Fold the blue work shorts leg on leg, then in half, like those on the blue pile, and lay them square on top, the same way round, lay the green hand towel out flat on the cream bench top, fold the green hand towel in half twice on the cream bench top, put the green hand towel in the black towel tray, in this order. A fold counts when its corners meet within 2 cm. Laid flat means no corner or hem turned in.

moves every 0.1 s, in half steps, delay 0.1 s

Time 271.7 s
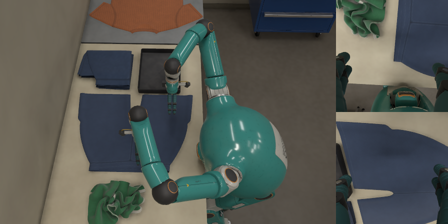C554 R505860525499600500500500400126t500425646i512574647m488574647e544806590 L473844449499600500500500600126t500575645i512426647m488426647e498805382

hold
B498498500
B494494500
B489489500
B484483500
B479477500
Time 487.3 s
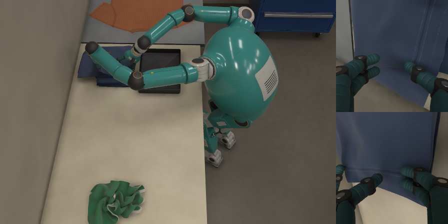C554 R436895610443582500582557499028t500476645i512522646m488522647e527837655 L403886615496587550507550414039t500528646i512473646m488473646e463844540

L499508497
L498508499
L498508499
Ri500501500 L498508499
L499508497
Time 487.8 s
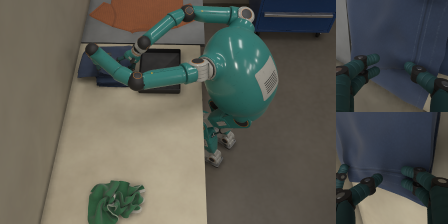C554 R435895610443582500582557499028t500476645i512522647m488522647e527837655 L403888615496587550507550414039t500528646i512473646m488473646e463845540

L499508497
L498508499
L500508500
L500510500500498500500
L499508497
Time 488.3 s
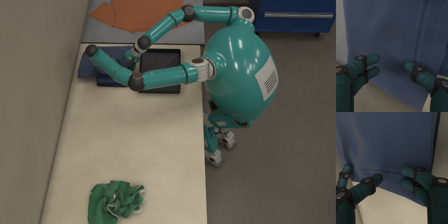C554 R436895610443582500582557499028t500476645i512522647m488522647e527837655 L403891615496587550507550414039t500528646i512473646m488473646e463846540

L499508497
L498508499
L498508499
L499510497
L499510497
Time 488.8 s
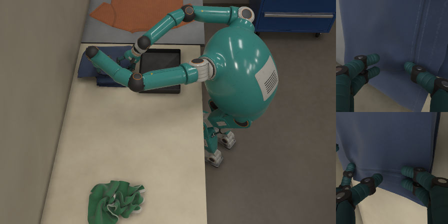C554 R436895610443582500582557499028t500476645i512522647m488522647e527837655 L402893614496587550508550414038t500528646i512473646m488473646e463846539

L498508499501500503500
L498508499
L499508497500500500500
L499510497t500502499
hold
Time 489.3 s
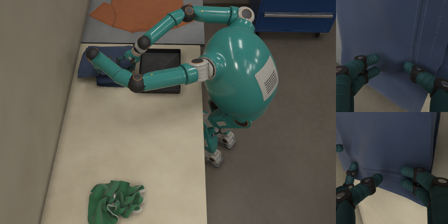C554 R436895610443582500582557499028t500476645i512522647m488522647e527837655 L402895614495586550507550414037t500527646i512473646m488473646e464847539

L500500500t500504500
Rm500502501
R500500500 Lt500504501
Lt500504501
hold
Lt500505501
Rm500501500 Lt500505502
R500498500 L498498499
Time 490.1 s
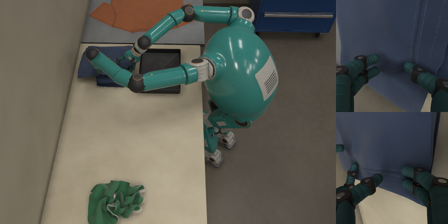C554 R436895610443582500582557499028t500476645i512522647m488522647e527837655 L402895614495587550507550414038t500528645i512473646m488473646e464847539

R500496500 L498492499
R500490500 L500486500
R500486500 L499478497
R504480500i500499500 L499472493503500499500
R509478500501500503500i500499500m500499500 L498470486507500499500t500499500
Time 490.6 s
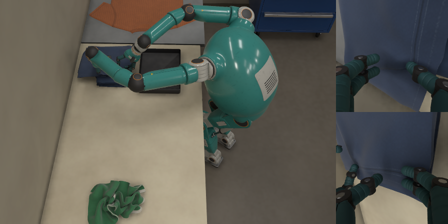C554 R436893610443582500582557499029t500476645i512523647m488523647e527836655 L402891613495587550507550414042t500532646i512473646m488473646e464846539

R513478499500500504500 L496474479509500500500t500497499
R515482500500500504500 L493482471508500501500
R517484501500500504500 L491486467508500501500
R520486500500498504500 L491490467509500500500
R523488502500498504500 L491494465511500500500
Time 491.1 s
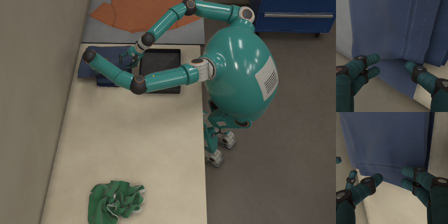C554 R440887610439580501580561500028t500476645i512522647m488522647e529830660 L400885606495582556507557418039t500529646i512473646m488473646e466844534

R525488503499500506500 L491498465513500501500
R527488503499500506500e511466518 L491500465513500501500
R528488506500500504500 L492502464511500500500
R527488508500500504500 L493502466511500500500
R525492509500500504500 L493502473511500500500
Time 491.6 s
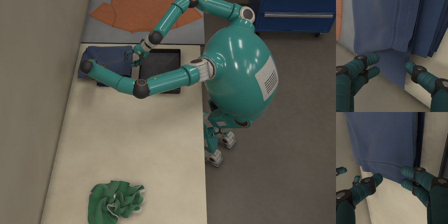C554 R447883611435576500576565500028t500476645i512522647m488522647e531822666 L398885596495576565507565425039t500529646i512473646m488473646e469844528

R519494506 L495500478508500501500
R515496505499500502500 L497500483
R510500502 L498502490503500499500
L499502497
L500502500500500500500
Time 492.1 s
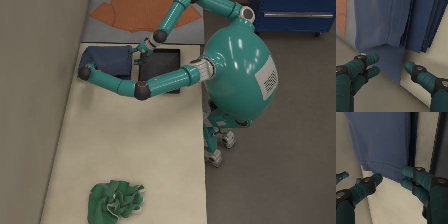C554 R451882612433574500574567500028t500476645i512522647m488522647e533818669 L397885592494572569506570428039t500529646i512473646m488473646e470845526

L500500500
R500500500
L499500506
L499502513498500499500
L497506521496500500500
L496508529494500499500
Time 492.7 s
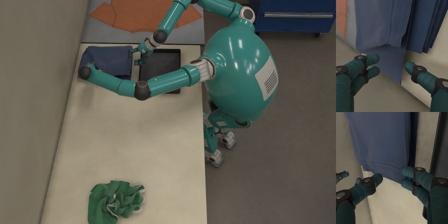C554 R451882612433574500574567500028t500476645i512522647m488522647e533818669 L397885593494572569506569428039t500529646i512473646m488473646e470845526

L494508537494500499500
L494510543491500500500
L494510541491500500500
L497510536493500501500
L497508527496500500500
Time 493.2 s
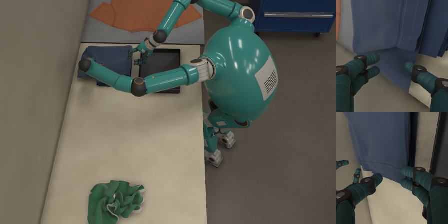C554 R451882612433574500574567500028t500476645i512522647m488522647e533818669 L395888603495577564506564423039t500529646i512473646m488473646e466847534

L497504521496500500500
L499504513
hold
L500500500
hold
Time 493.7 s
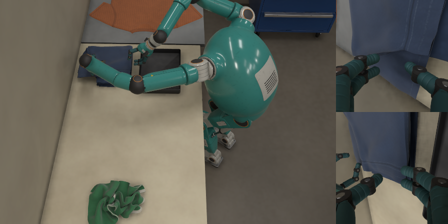C554 R451882612433574500574567500028t500476645i512522647m488522647e533818669 L395889608495579561506561421039t500529646i512473646m488473646e464848538

hold
L502500501
L504502502
L504504502
L504506502
L505506502
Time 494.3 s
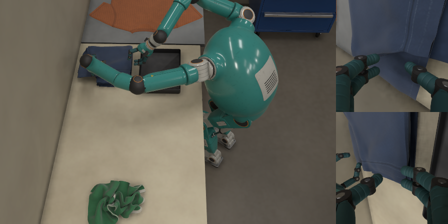C554 R451882612433574500574567500028t500476645i512522647m488522647e533818669 L396890608494579561506561421039t500529646i512473646m488473646e464848537

L506504501
L504504500501500498500
L504504502
L505506502
L506504501
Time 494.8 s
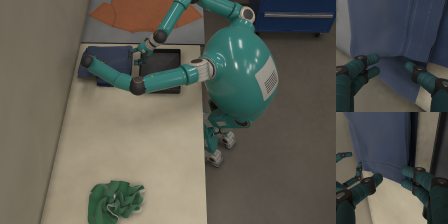C554 R451882612433574500574567500028t500476645i512522647m488522647e533818669 L397891609495579561507562421039t500529646i512473646m488473646e464848536

L504504500
L504504500
L504504500
L504504500
L506506501
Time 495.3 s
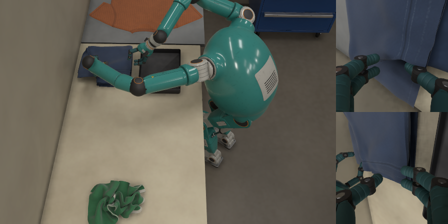C554 R451882612433574500574567500028t500476645i512522647m488522647e533818669 L398892609495579561507562422039t500529646i512473646m488473646e465848535

L506506501
L504504500
L504504500
L504506500
L503506499
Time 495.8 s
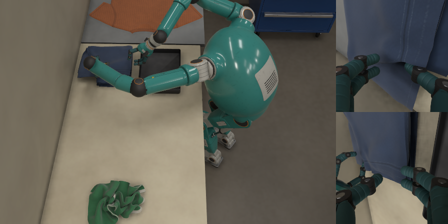C554 R451882612433574500574567500028t500476645i512522647m488522647e533818669 L400894609495579561507562421039t500529646i512473646m488473646e466848533

L500506500
L500506500
L502508501
L502508501
L500498500
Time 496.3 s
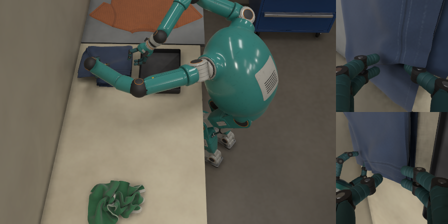C554 R451882612433574500574567500028t500476645i512522647m488522647e533818669 L400895609495579561507562421038t500528645i512473646m488473646e466848533

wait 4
Lt500502500
hold
L501502498t500502501
L502502496
L501500494
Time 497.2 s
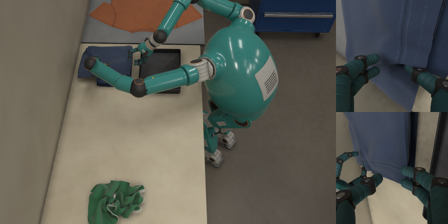C554 R451882612433574500574567500028t500476645i512522647m488522647e533818669 L400895609495579561507562421038t500528645i512473646m488473646e466848533

L501500492
L500502489
L501502487
L501500487t500503500
L502500490
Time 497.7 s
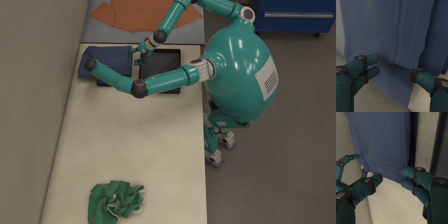C554 R451882612433574500574567500028t500476645i512522647m488522647e533818669 L400895606495579561507562421037t500527646i512473646m488473646e467848531

L501502494
L500502496
Lt500504500
Lt500504501
hold
hold
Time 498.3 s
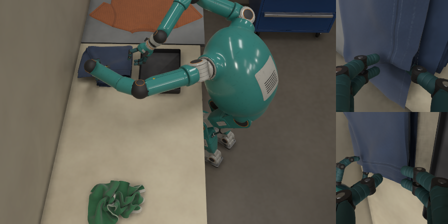C554 R451882612433574500574567500028t500476645i512522647m488522647e533818669 L401895605495579561507562422039t500529645i512473646m488473646e467848530

L498496499
L496492498
L490490498
L483490499
L476492496t500499499
L474494488t500498499
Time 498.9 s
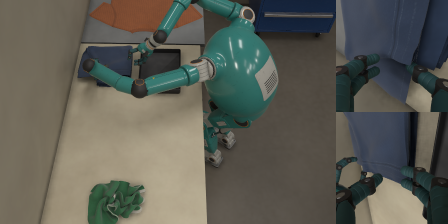C554 R451882612433574500574567500028t500476645i512522647m488522647e533818669 L399893604495579561507562421041t500531646i512473646m488473646e466848532

L484494482504500502500
L493490477508500501500
L497490472511500500500t500499500
L498492471511500500500
L499494469510500502500
